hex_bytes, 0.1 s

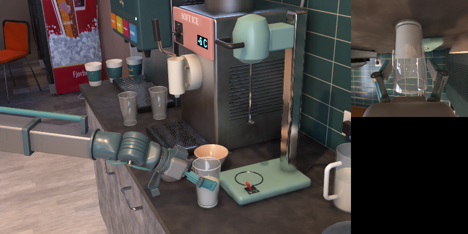R 61 611 1048, 85 50 17, -19 0 98, 83. Camera 692, -2 38 93, 100 5 0

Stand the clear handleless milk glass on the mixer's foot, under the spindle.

800800800800800800252
